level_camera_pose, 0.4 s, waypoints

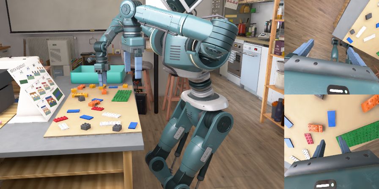R -232 366 1459, 1 100 -1, 27 1 96, 44. L -36 184 895, -1 100 1, -34 -1 94, 110. Base. Camera 487, 0 29 96, 100 2 0
R442591615501600499527501596044 L491546474499600501466499594110 B500500500

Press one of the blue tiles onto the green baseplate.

R432608621501600499544501590044 L491546474499600500466499594110
